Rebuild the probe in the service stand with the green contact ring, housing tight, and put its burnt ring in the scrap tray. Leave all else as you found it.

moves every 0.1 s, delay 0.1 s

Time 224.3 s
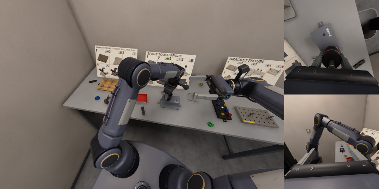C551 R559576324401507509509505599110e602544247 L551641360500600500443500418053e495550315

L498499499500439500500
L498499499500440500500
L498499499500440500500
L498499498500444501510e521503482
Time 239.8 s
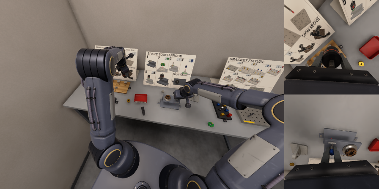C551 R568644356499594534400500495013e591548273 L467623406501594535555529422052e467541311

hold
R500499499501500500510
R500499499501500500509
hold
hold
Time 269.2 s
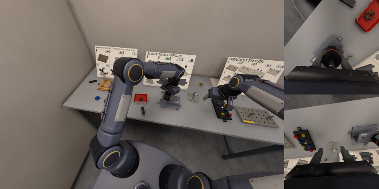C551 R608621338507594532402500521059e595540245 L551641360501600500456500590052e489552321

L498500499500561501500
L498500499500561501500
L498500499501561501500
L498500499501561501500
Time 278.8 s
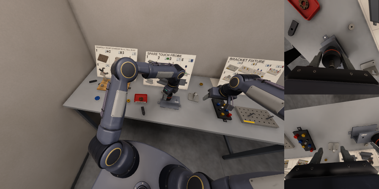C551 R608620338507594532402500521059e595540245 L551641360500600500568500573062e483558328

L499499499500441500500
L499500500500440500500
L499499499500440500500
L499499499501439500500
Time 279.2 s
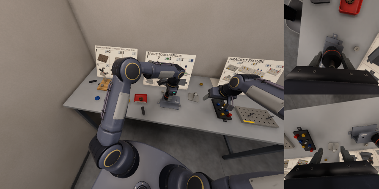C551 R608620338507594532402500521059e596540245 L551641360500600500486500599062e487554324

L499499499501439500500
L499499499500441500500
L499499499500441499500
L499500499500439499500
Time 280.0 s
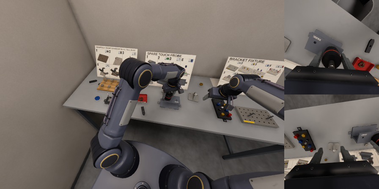C551 R608620338507594532402500521059e596540245 L551641360500600500403500475062e497550313

L499499499500440500500
L499499499500440500500
L499499499501439500500
L499499499501439500500
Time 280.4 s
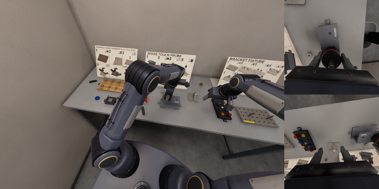C551 R608620338507594532402500521059e595540245 L551641360500600499470499405062e503550307

L499499499501440499500
L499500500500445499480
L499500500500465500500
L499499499500486500500
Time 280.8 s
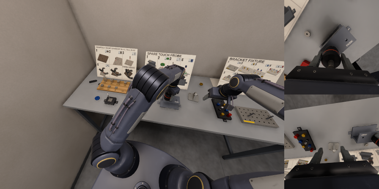C551 R608620338507594532402500521059e595540245 L551641360500600500555500416062e508551302

L499499499
hold
hold
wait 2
L499499498500525500500
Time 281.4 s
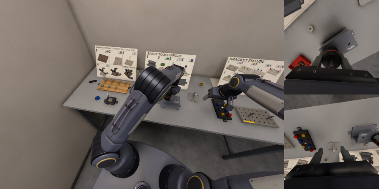C551 R608620338507594532402500521059e595540245 L551641360500600500565500424052e510551301

L499499498500550500500
L499499498500560500500
L499499498500560500500
L499499498500561500500
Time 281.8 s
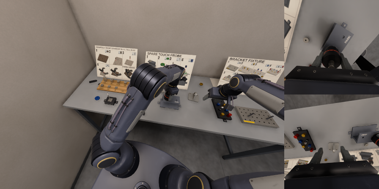C551 R608621338507594532402500521059e595540245 L551641360500600500514500401052e506550304

L499499498500560500500
L499499499500561500500
L499499499500561501500
L499499499500560501500
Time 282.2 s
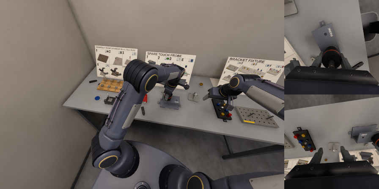C551 R608620338507594532402500521059e595540245 L551641360500600500432500427052e500550310

L499499499499560500500
L499499499499561501500
L499499499500560501500
L499499499500560501500
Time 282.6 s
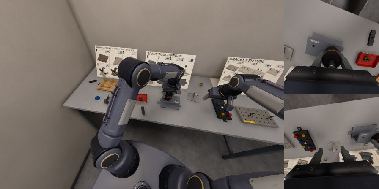C551 R608620338507594532402500521059e596540245 L551641360500600500400500507052e494551315

L499499499500559501500
L499499499500559501500
L499499499500560501500
L499499499500560501500
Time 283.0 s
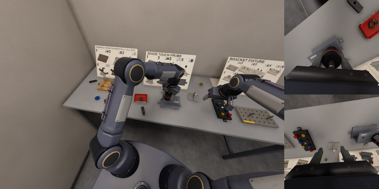C551 R608620338507594532402500521059e596540245 L551641360501600500442500581052e489553321

L499499499500559501500
L499499499500560501500
L499499499500560501500
L499499499501559501500
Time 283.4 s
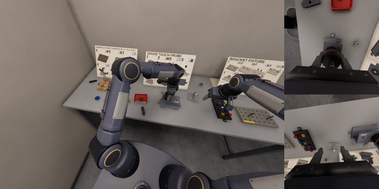C551 R608620338507594532402500521059e596540245 L551641360501600500516500599052e485555326

L499499499501559501500e492511513
L499499499500560501500
L499499499500560500500
L499499499500561500500
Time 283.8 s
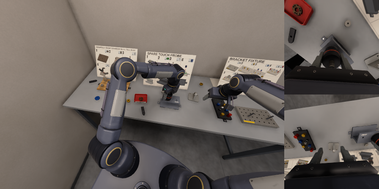C551 R608620338507594532402500521059e596540245 L551641360500600500591500541052e482560331

L499499499500560500500
L499499499500558501500
L499499499500557501500
L499499499500544501500
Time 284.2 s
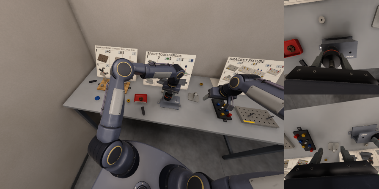C551 R608620338507594532402500521059e596540245 L551641360500600500589500454052e479564335

L499499499500529501500
L499499499500515501500
hold
hold
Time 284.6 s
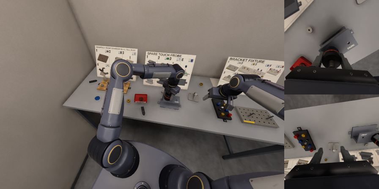C551 R608620338507594532402500521059e595540245 L551641360500600500561500420052e478566337

L499499499501503500514
hold
hold
hold
L499498499500501500504
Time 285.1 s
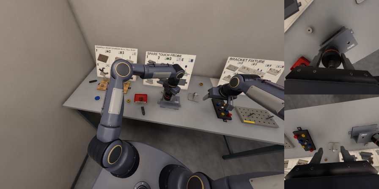C551 R608620338507594532402500521059e596540245 L551641360500600500559500420066e478566337

L499490499500498500500
L499479499500495500509
L499466499500491500500
L498459500500488500506
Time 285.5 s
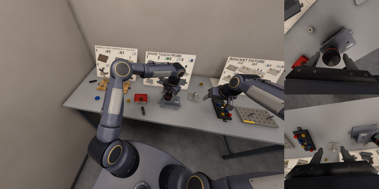C551 R608620338507594532402500521059e596540245 L551637360500600500562500421079e477564335

L493460502502489498500
L485464506505491497500
L473475511509494495500
L464483515512496492500
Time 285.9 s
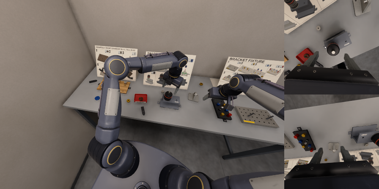C551 R608620338507594532402500521059e595540245 L548621361502600503573501432085e474557330

L461488516512498491500
L465489514511499493500
L474492511509499495500
L482494507506499496500
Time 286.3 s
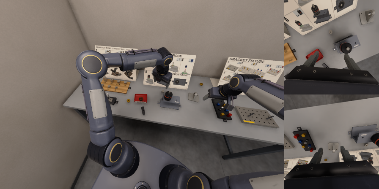C551 R608620338507594532402500521059e596540245 L533615368513597521576504435085e456548322

L491496503503500498500
L497498500
hold
hold
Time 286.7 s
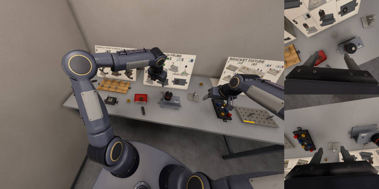C551 R608620338507594532402500521059e596540245 L529613370517595526576505436085e450546318

hold
hold
hold
hold
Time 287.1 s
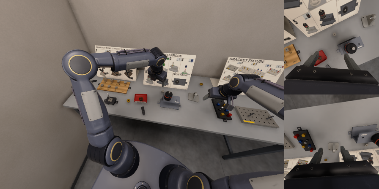C551 R608620338507594532402500521059e596540245 L529614370516595526576505436085e450546318

hold
hold
hold
hold
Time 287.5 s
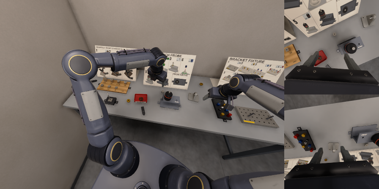C551 R608620338507594532402500521059e596540245 L529614370516595526576505436085e450546318

done
